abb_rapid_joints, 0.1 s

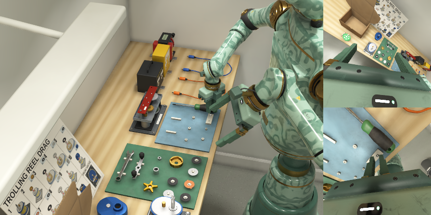R joints 13 63 -52 116 70 -84 -48, 273 -320 57, 0 0 -100, -85 -52 -1, 14. L joints 64 79 -26 136 118 -104 -90, 391 306 518, 66 -17 -73, -2 -98 21, 110. Torso joints 473. Base. Camera 636 1298 1396, -7 -77 -63, -99 10 -1
T_ROB_R: MoveAbsJ [12.5,62.7,-51.7,116.1,70.3,-84.3,-48.3], vmax, fine, tool0;
T_ROB_R: g_MoveTo 13.8;
T_ROB_L: MoveAbsJ [64.3,79.1,-25.8,136.5,118.0,-103.9,-89.7], vmax, fine, tool0;
T_ROB_L: g_MoveTo 110.0;
Set_torso [472.6];
Set_base [0.0,0.0,0.0];

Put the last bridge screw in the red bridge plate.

T_ROB_R: MoveAbsJ [11.7,61.1,-52.3,113.7,68.3,-82.6,-49.6], vmax, fine, tool0;
Set_base [0.0,-0.1,0.0];
